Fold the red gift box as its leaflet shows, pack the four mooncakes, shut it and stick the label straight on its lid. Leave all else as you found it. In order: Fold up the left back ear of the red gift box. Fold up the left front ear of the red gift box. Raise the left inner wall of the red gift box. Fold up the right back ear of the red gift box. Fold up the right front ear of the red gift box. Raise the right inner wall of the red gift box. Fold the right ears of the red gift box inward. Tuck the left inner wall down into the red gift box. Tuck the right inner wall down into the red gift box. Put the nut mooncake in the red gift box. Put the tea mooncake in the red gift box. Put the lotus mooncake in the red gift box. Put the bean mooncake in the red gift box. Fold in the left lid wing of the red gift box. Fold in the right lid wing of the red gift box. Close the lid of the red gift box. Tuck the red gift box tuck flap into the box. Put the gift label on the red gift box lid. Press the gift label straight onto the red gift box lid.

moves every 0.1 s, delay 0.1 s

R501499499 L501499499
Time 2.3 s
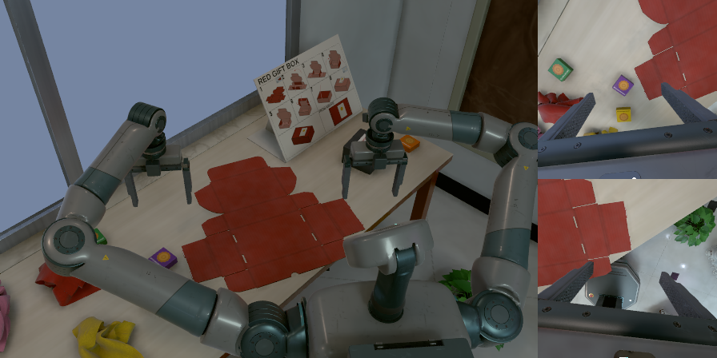C542 R568764525500600500600500507128e651710509 L430755508500600500600500507128e400709431

R501498499 L501497499
R501494499e499496501 L501494499e501494502
R501489499e499491501 L501488499e501489502
R501483499e499484501 L501482499e501482502
R501477499e499479501 L501477499e501478502
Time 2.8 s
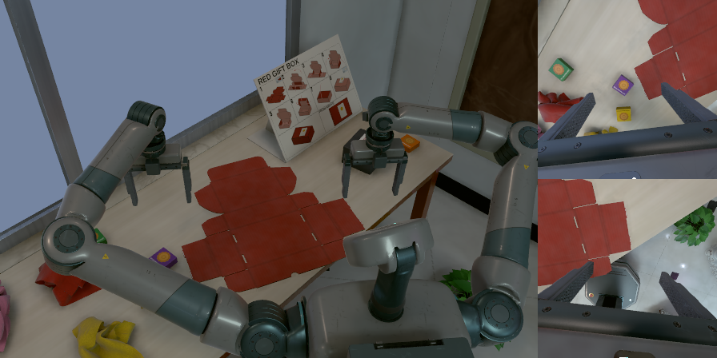C542 R568763525500600500600500507128e651708509 L429754508500600500600500507128e400708431

R501472499e499475500 L501471499e501474502
R501468499e499473500 L502468499e502472503
R501470499e499474500 L502469499e501472503
R501470499e499474501 L502470499e501472502
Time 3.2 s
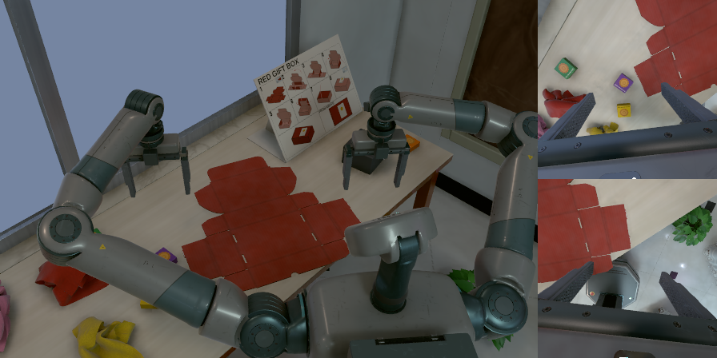C542 R568754525500600500600500507128e651700509 L429745508500600500600500507128e401700431

R501472499e499474501 L501471498e501472502
R501472499e499474501 L501471499e501472502
R501472498e499474501 L501471498e501472502
R501473498e499475501 L501473499e501473502
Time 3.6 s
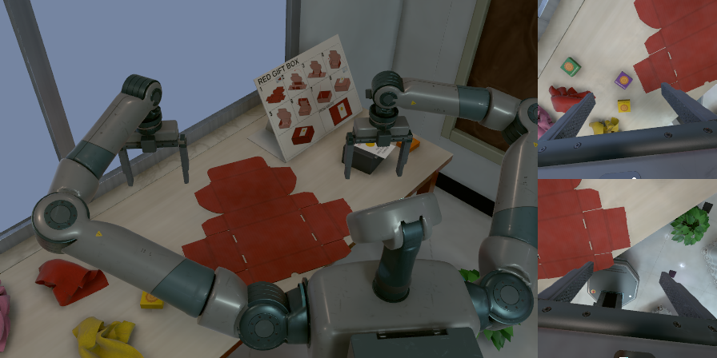C542 R568745525500600500600500507128e651691509 L430735508500600500600500507128e401691431

R501474499e499476501 L501474499e501474502
R501475499e499477501 L501475499e501475502
R501475499e499477501 L501474499e501475502
R502475499e500477501 L501474499e500475502
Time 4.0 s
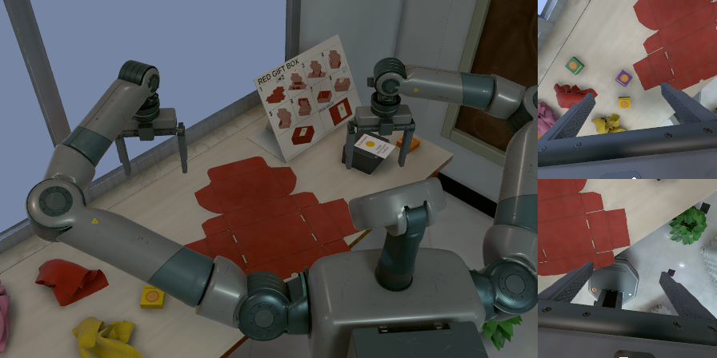C542 R568736525500600500600500507128e651682509 L429727508500600500600500507128e401682431

R502474499e500475501 L502473498e500474502
R502473499e500474501 L502472498e500473502
R501472499e499473501 L502472499e501472502
R501472499e499474501 L501472499e501472502
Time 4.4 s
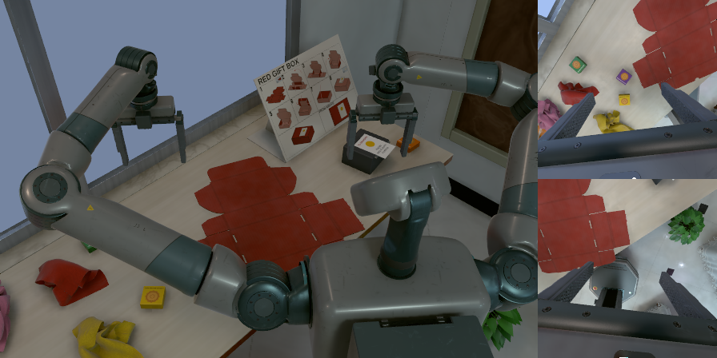C542 R568727525500600500600500507128e651674509 L430718508500600500600500507128e401673431

R501471499e499474501 L501471499e501472502
R501472499e499475501 L501472499e501472502
R501473498e499475501 L501472499e501473502
R501473498e499475501 L501472499e501473502
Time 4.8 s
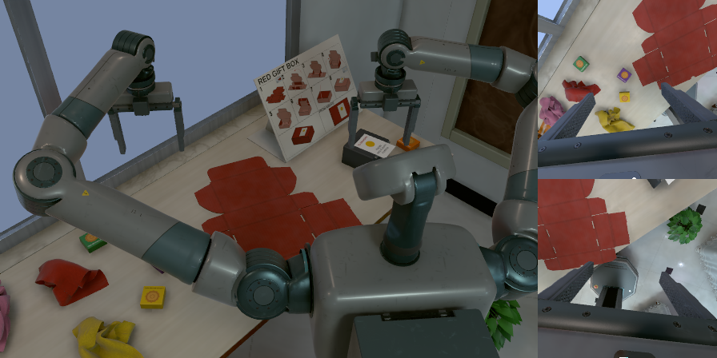C542 R568718525500600500600500507128e651664509 L429709508500600500600500507128e401664431

R501473499e499475501 L501472499e501473502
R501473499e499475501 L502473498e501473502
R501476499e500477501 L502476498e500475502
R502481499e500479502 L502480498e499477502
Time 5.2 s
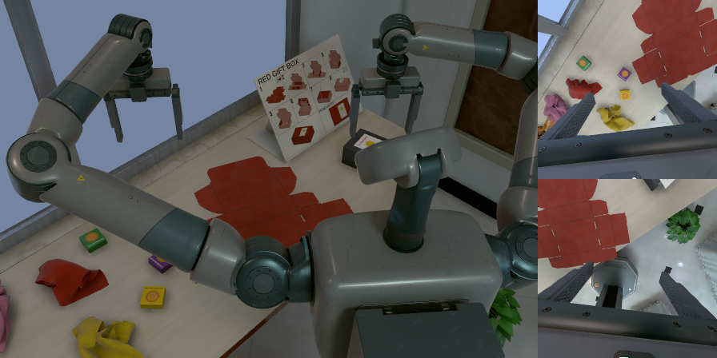C542 R568709525500600500600500507128e651655509 L429700508500600500600500507128e401655431

R502487499e500485502 L501486499e500483502
hold
hold
hold
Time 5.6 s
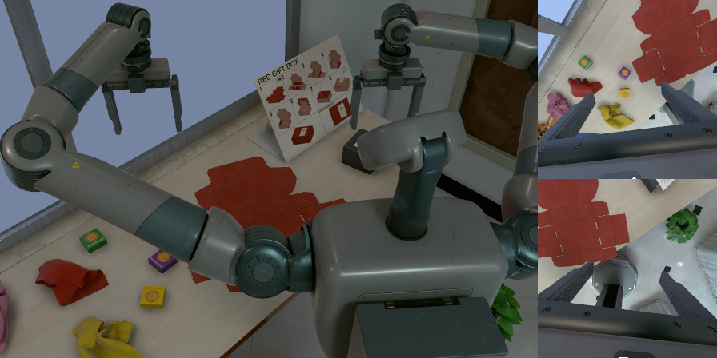C542 R568704525500600500600500507128e651649509 L429695508500600500600500507128e400649431

hold
R501498498
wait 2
B498500505
B494500519
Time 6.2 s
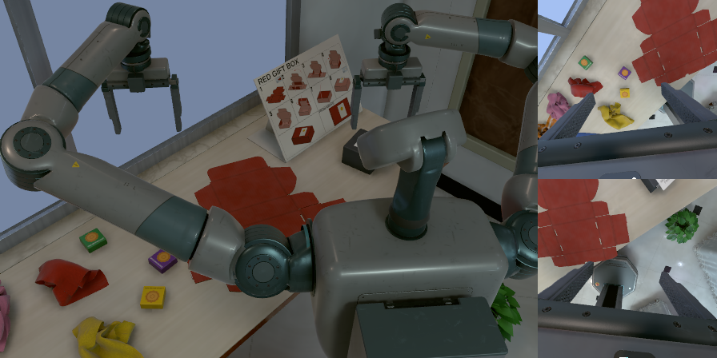C542 R568704525500600500600500507128e651649509 L429695508500600500600500507128e400649431

B488501536
B483501551
B479501561
B478500566
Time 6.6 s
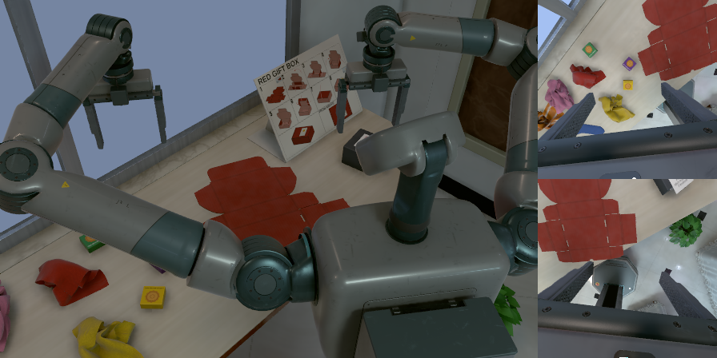C542 R557704521500600499599500517128e640649513 L420695492500600499599500517128e398649411

B479500563
B482500554
B487500540
B493500522
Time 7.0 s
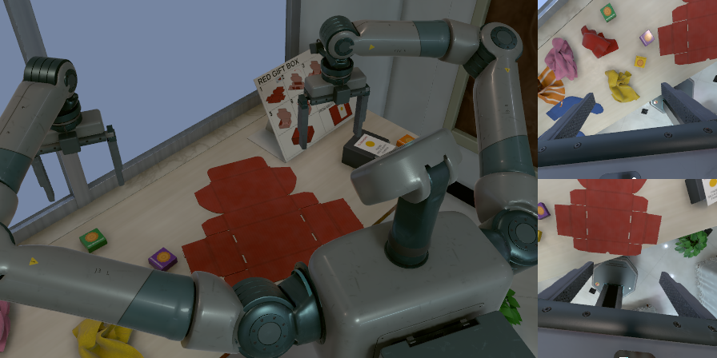C542 R534704509500600500594500534128e618649517 L405695455500600500594499534128e398649373

hold
hold
hold
hold
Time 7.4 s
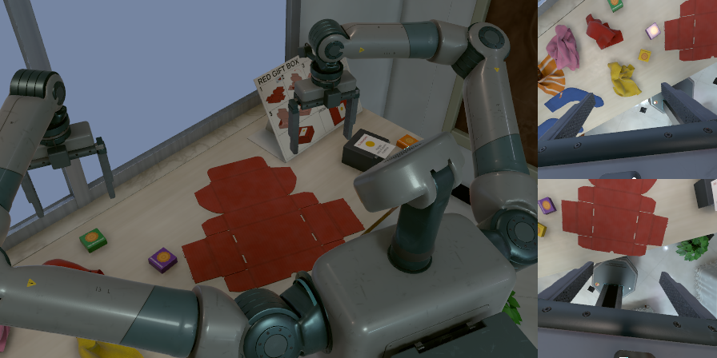C542 R530704507500600500593500538128e613650518 L403695448500600500593500538128e399649366

hold
hold
hold
hold
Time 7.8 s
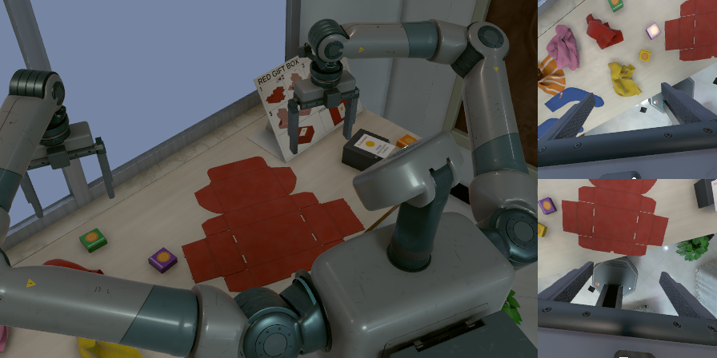C542 R530704506500600500593500538128e613649518 L403695448500600500593500538128e399649365

hold
hold
hold
hold
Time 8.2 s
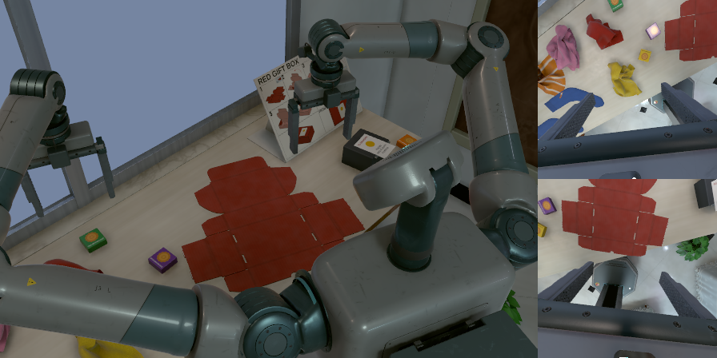C542 R530704507500600500593500538128e613649518 L403695448500600500593500538128e399649366

hold
L501500501500501501500
L500501504500501502500
L498503507500502504500
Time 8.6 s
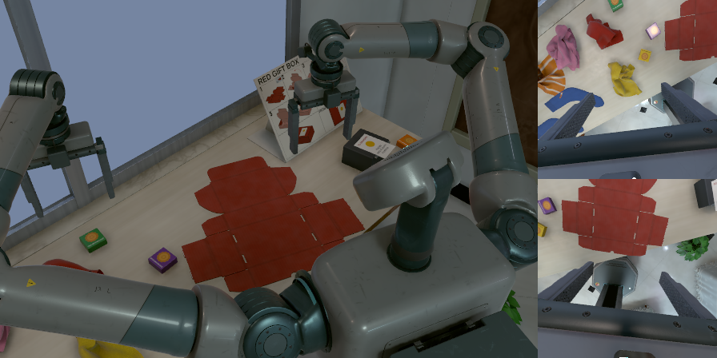C542 R530704507500600500593500538128e613649518 L403695448500600500593500538128e399649366

L497504510501504506500
L495506513501505507500
L493508516501507509500
L492510520500509511500e503492518
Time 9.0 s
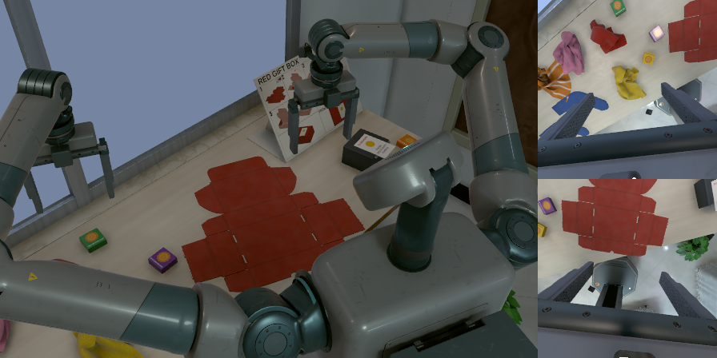C542 R530704507500600500593500538128e613649518 L401697451494600500594505534128e399648368

L491511524501511513500e504490520
L490512528501513515500e505489523
L490513532501515516500e505491525
L490514536501517517500e506491529
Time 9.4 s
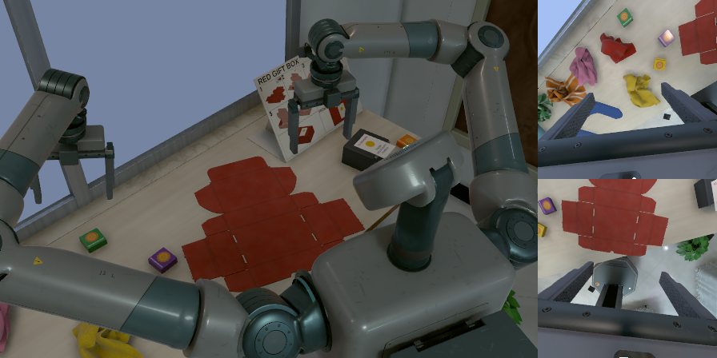C542 R530704507500600500593500538128e613649518 L398701459481598502596518523128e400645374

L492515540500520518500e507492532
L494515544500523520500e507493534
L498516549499527521500e508494537
L503517553499530521500e509495539
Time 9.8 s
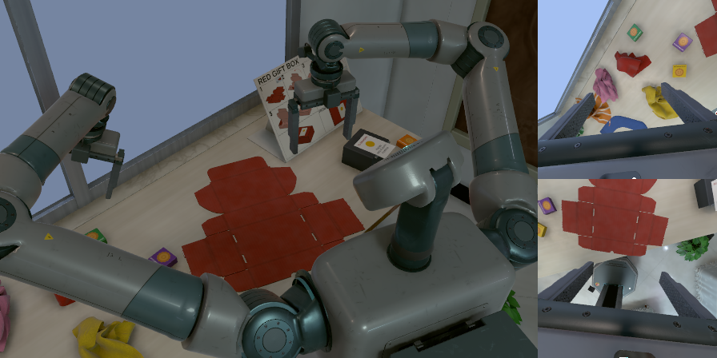C542 R530704507500600500593500538128e613649518 L394706472462592508593538502128e402643383

L509519557498533521500e511496542
L517521560497536522500e512498544
L526523564497540522500e513501546
L536525566496543522500e513504546
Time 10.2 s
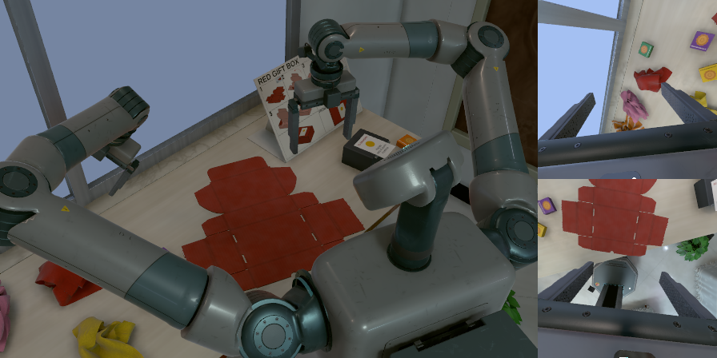C542 R530704507500600500593500538128e613649518 L395713491446581522575558469128e406641397

L546527567497547521500e513507545
L556528567497549520500e512510542
L564528566498552519500e510514538
L571526564500554517500e508518534
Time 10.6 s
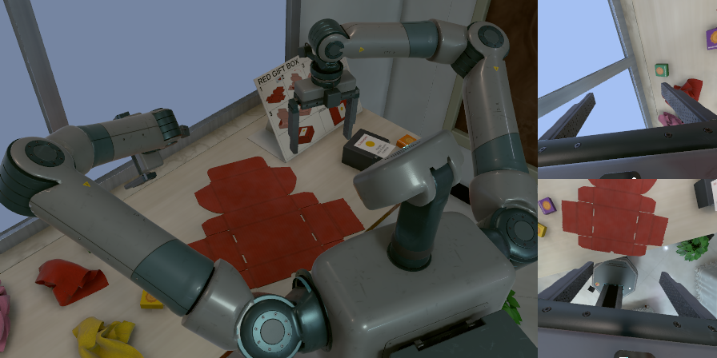C542 R530704507500600500593500538128e613649518 L408722514445569547534570437128e410642411

L575522560502555516500
L575517553504554514500
L569512545507551512500
L558506538510546509500
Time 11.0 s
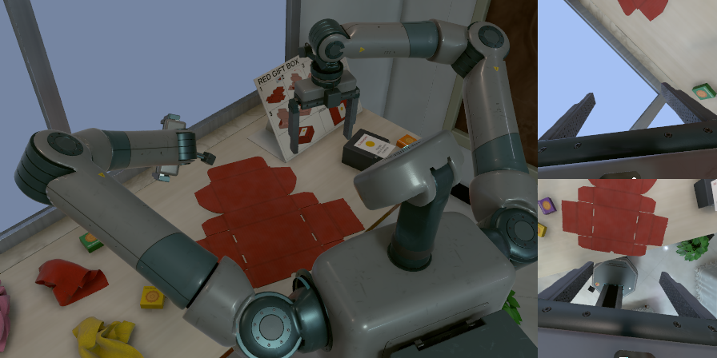C542 R530704507500600500593500538128e613649518 L431730535470560574478571433128e412648422

L543502532511541507500
L529499525512537506500
L516498517513534506500
L506501508513533508500
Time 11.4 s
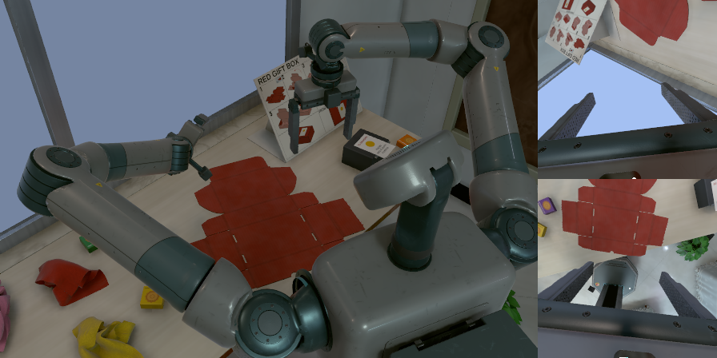C542 R530704507500600500593500538128e613649518 L448732548505551586443572461128e409658423

L498506499512531510500
L491512491511530512500
L486520482509528514500
L483527475508528516500
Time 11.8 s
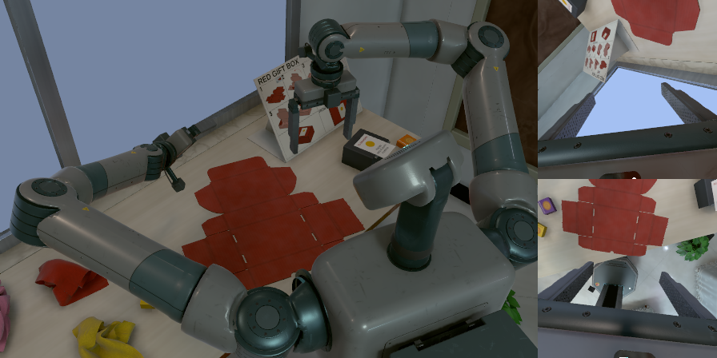C542 R530704507500600500593500538128e613649518 L449734549533541585427568495128e402672417

L485533469508530519500
L494537466509534525500e494534492
L508538466511540531500e499530502
L523538470513544535500e505524515
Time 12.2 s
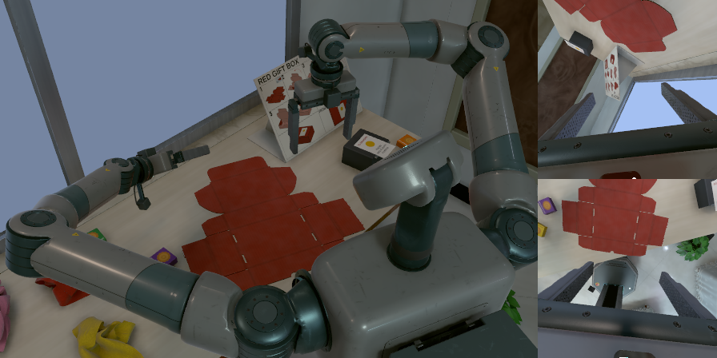C542 R530704507500600500593500538128e613649518 L444745540551543574418549528128e398684411

Re498502501 L532536475515547537500e510520524
Re497502501 L535535480516548537500e513517530
Re497501501 L531533483517548536500e515515532
L525534484516547535500e517515533
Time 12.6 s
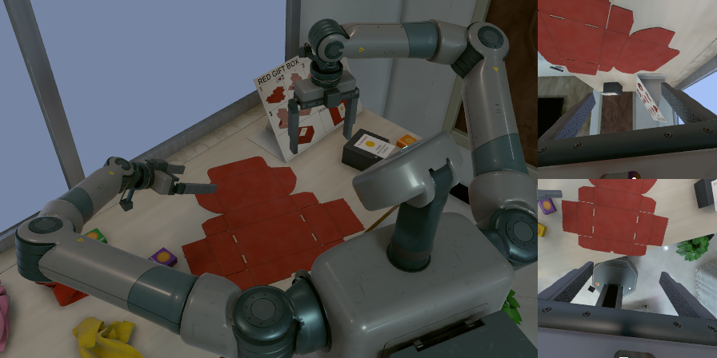C542 R530704507500600500593500538128e613649518 L452758532564557551434508574128e400691416

L518533485515545533500e517514531
L511531487514543531500e517514529
L504530490512541529500e518514529
L499528492510539527500e518514527
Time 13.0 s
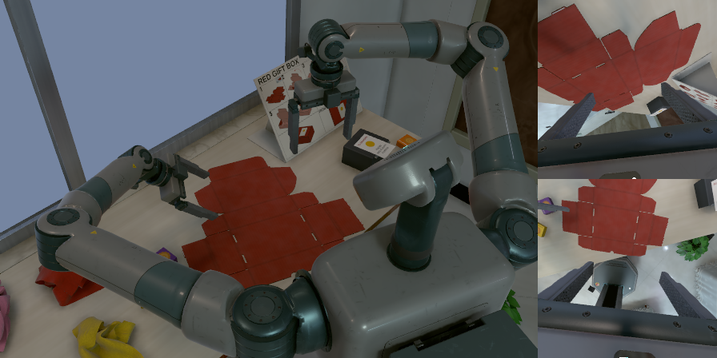C542 R530704507500600500593500538128e613649518 L459769527559575529485475596128e404696425

L495526494508537525500e518515525
L491523496507535524500e518513525
L490520497505533522500e518513523
L488516499504530521500e517513520
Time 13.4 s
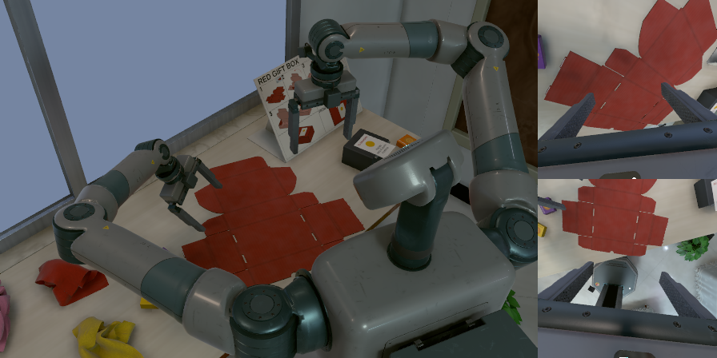C542 R530704507500600500593500538128e613649518 L458779525544589514536468588128e409700433

L487514499503528520500e516512518
L486511501502525518500e516513517
L486509501501523516500e515513515
L487507502501520515500e514510515
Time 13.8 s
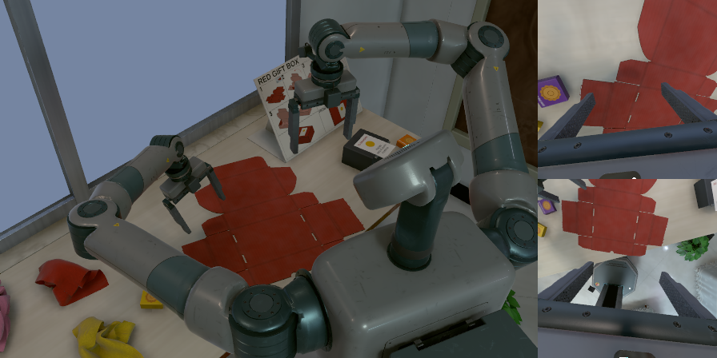C542 R530704507500600500593500538128e613649518 L453784525526596506570477568128e414704439

L488506502500518513500e513509513
L489503502500516512500e512508512
R501499499 L490502501499513510500e511508510
L492501501499511509500e510507508
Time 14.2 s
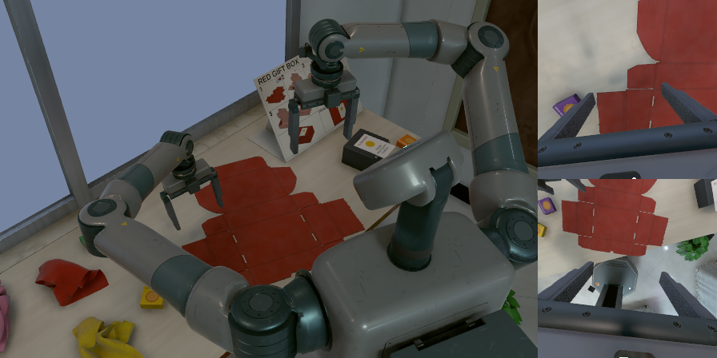C542 R530704507500600500593500538128e613649518 L449787526511599502586489551128e418707443

L494501501499509507500e509507507
L495500501500507506500
L496500500500505504500
L498499500500503503500
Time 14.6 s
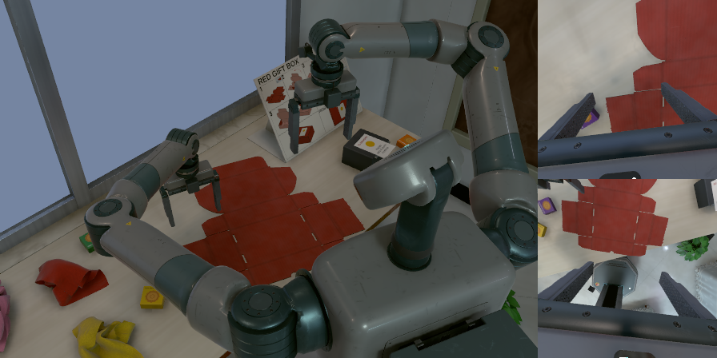C542 R530704507500600500593500538128e613649518 L446787526503600500592498540128e420709445

hold
L500499499500501501500
L501499499
hold
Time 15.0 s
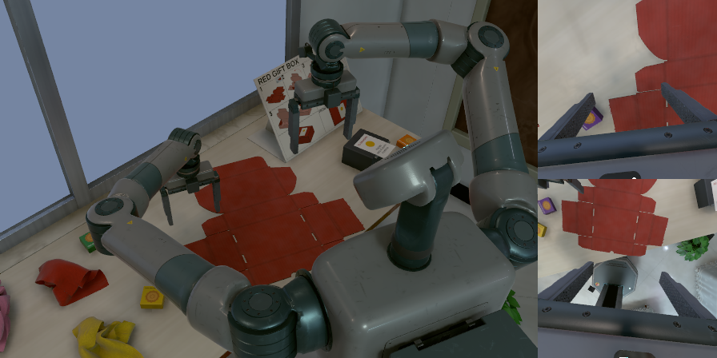C542 R530704507500600500593500538128e613649518 L445787526500600500593500538128e420709445

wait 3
L501498498
hold
L501498498
hold
hold
R492521500495510502468 L501515499500500500460
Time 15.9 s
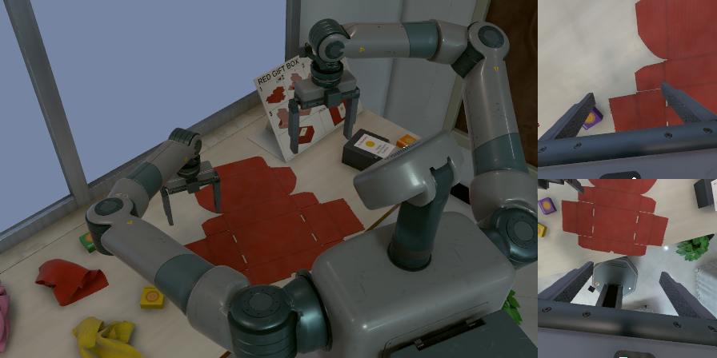C542 R530704507500600500593500538128e613649518 L446787526500600500593500537128e420709445

R483543502491521504500 L501529499500500500460
R476561504487529506500e497542515 L501530499500500500460
R474565505486532507500e499545514 L501518500500500500460
R474565504485533507500e501548513 L500505499501500500460
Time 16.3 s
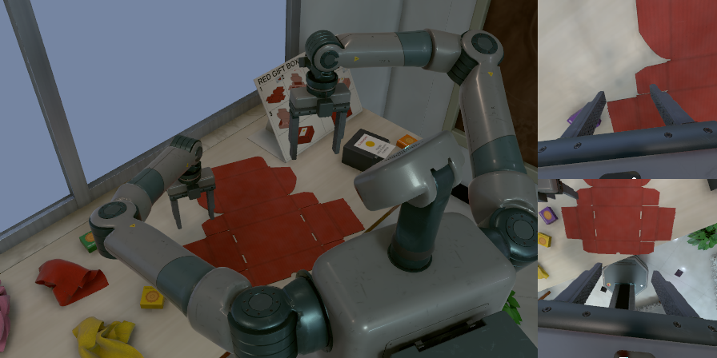C542 R525715508496600492598505520096e612657521 L446794526500600500593500537074e422712445

R474564503485533507500e502550511 L501499498500500500460
R474564504486532507500e503550509 L500498498500500500466
R473564505486532507500 L501498499
R472564507486532507500
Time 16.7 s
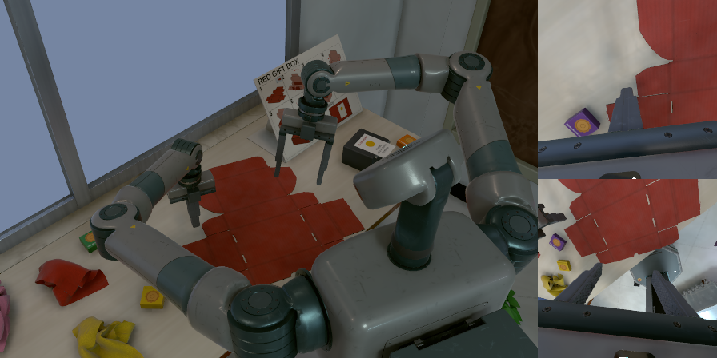C542 R516737509483596478597512481096e613672525 L446796526500600500593500537000e422713445

R472564507485533507500
R472564507486533508500
R472564506486533508500
R472564507486532507500e501552497
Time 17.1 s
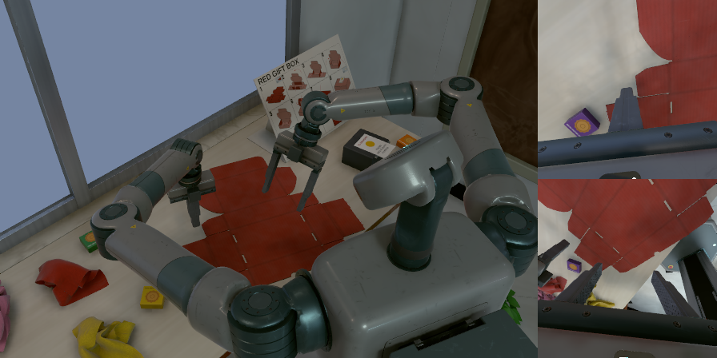C542 R507759512467590472582512444096e614690526 L446796526500600500593500537000e422713445

R472564508486532507500e499551495
R472563509486532507500e497551493
R474560509487531507500e495549492
R481542506491522505500
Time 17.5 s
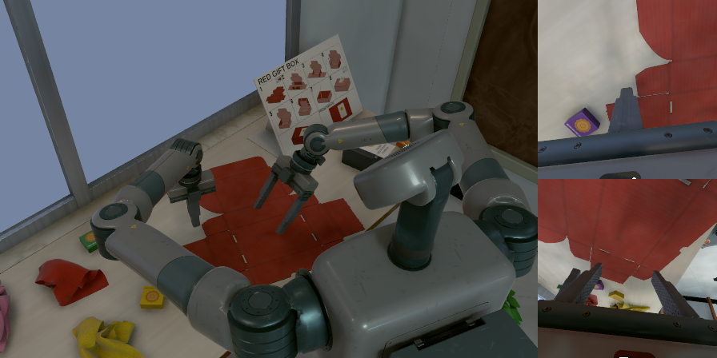C542 R497781514450582472555505417096e614707525 L446796526500600500593500537000e422713445

R490522503
R497506500499505502500
hold
hold
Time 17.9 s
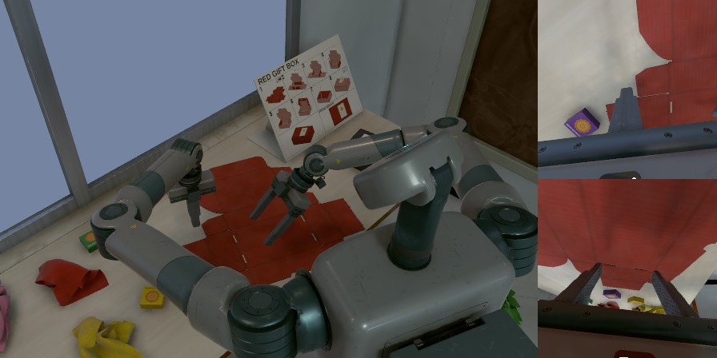C542 R492792516442578476538500408096e613715523 L446796526500600500593500537000e422713445

R500499499500500500500
R500508500 L501508500
R499525500 L503522500
R500536499 L504529500
